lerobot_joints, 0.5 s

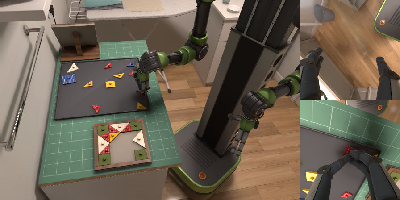R joints -4 -12 121 -43 -112 -94, 365 -273 59, 0 0 -100, 14 99 0, 0, tips 0 -6 144, 12 8 146, -12 5 146. L joints -10 -43 135 0 -109 28, 212 239 21, 37 24 -90, -89 -20 -41, 126, tips 0 75 145, 12 -74 147, -12 -74 147. Torso joints 658. Base. Camera 895 369 870, -47 -50 -73, -76 64 5
{"right_j1.pos": -3.5, "right_j2.pos": -11.9, "right_j3.pos": 121.2, "right_j4.pos": -42.8, "right_j5.pos": -112.0, "right_j6.pos": -94.1, "right_grip.pos": 0, "right_thumb_x.pos": 0.0, "right_thumb_y.pos": -6.4, "right_thumb_z.pos": 144.2, "right_index_x.pos": 11.5, "right_index_y.pos": 7.8, "right_index_z.pos": 146.2, "right_middle_x.pos": -11.5, "right_middle_y.pos": 4.6, "right_middle_z.pos": 145.6, "left_j1.pos": -10.5, "left_j2.pos": -43.0, "left_j3.pos": 134.5, "left_j4.pos": 0.0, "left_j5.pos": -108.7, "left_j6.pos": 28.1, "left_grip.pos": 100, "left_thumb_x.pos": 0.0, "left_thumb_y.pos": 75.2, "left_thumb_z.pos": 145.4, "left_index_x.pos": 11.5, "left_index_y.pos": -74.1, "left_index_z.pos": 146.5, "left_middle_x.pos": -11.5, "left_middle_y.pos": -74.1, "left_middle_z.pos": 146.5, "t1.pos": 657.6, "forward.pos": 0.0, "left.pos": 0.0, "turn_left.pos": 0.0}

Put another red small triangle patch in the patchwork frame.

{"right_j1.pos": -6.1, "right_j2.pos": -10.2, "right_j3.pos": 123.8, "right_j4.pos": -43.6, "right_j5.pos": -110.9, "right_j6.pos": -101.1, "right_grip.pos": 0, "right_thumb_x.pos": 0.0, "right_thumb_y.pos": -5.0, "right_thumb_z.pos": 143.6, "right_index_x.pos": 11.5, "right_index_y.pos": 5.5, "right_index_z.pos": 145.2, "right_middle_x.pos": -11.5, "right_middle_y.pos": 4.4, "right_middle_z.pos": 145.5, "left_j1.pos": -10.5, "left_j2.pos": -43.0, "left_j3.pos": 134.5, "left_j4.pos": 0.0, "left_j5.pos": -108.7, "left_j6.pos": 28.1, "left_grip.pos": 100, "left_thumb_x.pos": 0.0, "left_thumb_y.pos": 75.2, "left_thumb_z.pos": 145.4, "left_index_x.pos": 11.5, "left_index_y.pos": -74.1, "left_index_z.pos": 146.5, "left_middle_x.pos": -11.5, "left_middle_y.pos": -74.1, "left_middle_z.pos": 146.5, "t1.pos": 657.6, "forward.pos": 0.2, "left.pos": 0.0, "turn_left.pos": 0.0}
